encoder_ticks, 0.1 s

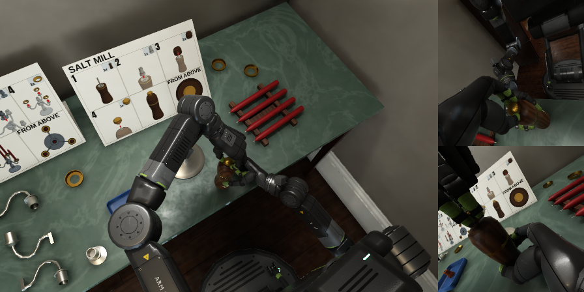R joints -5 10 -12 124 -151 41 -122, 437 -55 61, 32 88 -34, 94 -34 0, 38, tips 16 20 124, 25 72 125, 6 74 126, -10 43 56, -22 42 51. L joints 92 6 -81 64 123 -93 -82, 439 -56 176, 0 -1 -100, 80 60 -1, 18, tips 15 -30 124, 24 -64 125, 6 -63 125, -10 -43 55, -22 -42 51. Torso joints 276. Base. Camera 170 187 1055, 33 -25 -91, -50 -86 6
1992,2166,1908,3456,335,2518,665,38,16,20,124,25,72,125,6,74,126,-10,43,56,-22,42,51,3096,2119,1125,2779,3443,989,1115,18,15,-30,124,24,-64,125,6,-63,125,-10,-43,55,-22,-42,51,276,0,0,2048

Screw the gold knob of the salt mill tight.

1992,2167,1907,3455,335,2517,665,23,19,56,112,22,53,120,6,59,121,-11,42,56,-22,42,51,3098,2119,1126,2777,3444,986,1114,3,15,-46,119,22,-54,122,6,-56,122,-10,-43,55,-21,-42,51,276,0,0,2048
